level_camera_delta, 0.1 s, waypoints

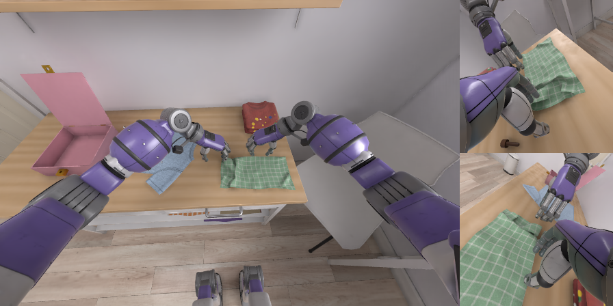R 122 505 353, -2 100 0, -100 -2 5, 44, tips 15 17 125, 21 76 125, 4 76 125, -12 77 122. L -58 505 327, -4 100 0, -99 -4 -12, 51, tips 15 -13 125, 21 -81 126, 4 -78 125, -12 -78 121. Base. Head -5 55. Camera 1308, 0 82 57, 100 0 0

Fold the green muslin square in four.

R480510500500497500499t500501500i500501500m500500500r500500500 L515515490500501500494t500496500i500504500m500501500r500501500 B500500500
